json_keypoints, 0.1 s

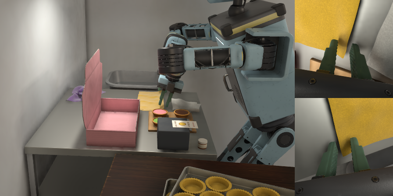R 386 -176 28, 27 -1 -96, 96 -1 27, 23. L 387 24 28, 26 0 -97, -97 2 -26, 22. Base. Camera 460 1450 580, 0 -94 -35, -100 -1 3
{"right": {"points": [353.6, -175.2, 143.3, 365.1, -175.6, 22.0, 406.5, -176.3, 33.5]}, "left": {"points": [356.4, 23.5, 143.8, 367.0, 24.1, 22.4, 407.6, 23.3, 33.3]}, "base": [0.0, 0.0, 0.000]}

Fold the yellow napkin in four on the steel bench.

{"right": {"points": [342.9, -175.0, 145.3, 354.2, -175.5, 23.9, 396.1, -176.1, 35.6]}, "left": {"points": [345.9, 22.9, 146.4, 356.7, 23.4, 25.1, 397.2, 22.6, 35.9]}}
